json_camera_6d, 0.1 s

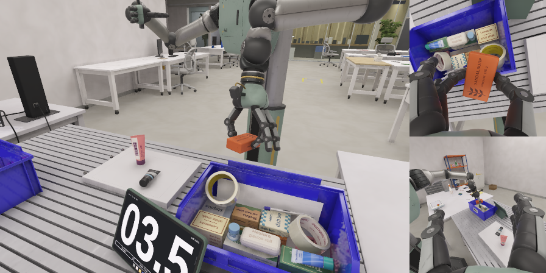R -235 -512 963, 52 42 -74, -85 23 -47, 126, tips 0 -75 145, 23 74 147, 0 74 147, -23 74 147. L 106 11 603, -10 99 10, -75 -14 64, 45, tips 0 36 145, 23 -78 145, 0 -26 146, -23 -78 145. Camera 510, 1 -91 -41
{"right": {"position": [-0.235, -0.512, 0.963], "rotation": [0.022, -0.878, -0.478, -0.854, 0.232, -0.465], "gripper": 0.126, "thumb": [0.000, -0.075, 0.145], "index": [0.023, 0.074, 0.147], "middle": [0.000, 0.074, 0.147], "ring": [-0.023, 0.074, 0.147]}, "left": {"position": [0.106, 0.011, 0.603], "rotation": [-0.650, 0.011, -0.760, -0.753, -0.142, 0.642], "gripper": 0.045, "thumb": [0.000, 0.036, 0.145], "index": [0.023, -0.078, 0.145], "middle": [0.000, -0.026, 0.146], "ring": [-0.023, -0.078, 0.145]}}

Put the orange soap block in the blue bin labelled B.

{"right": {"position": [-0.235, -0.511, 0.963], "rotation": [0.023, -0.878, -0.478, -0.854, 0.231, -0.465], "gripper": 0.126, "thumb": [0.000, -0.075, 0.145], "index": [0.023, 0.074, 0.147], "middle": [0.000, 0.074, 0.147], "ring": [-0.023, 0.074, 0.147]}, "left": {"position": [0.132, 0.022, 0.567], "rotation": [-0.522, 0.035, -0.852, -0.851, -0.088, 0.518], "gripper": 0.031, "thumb": [0.000, 0.020, 0.142], "index": [0.023, -0.078, 0.145], "middle": [0.000, -0.005, 0.138], "ring": [-0.023, -0.078, 0.145]}}
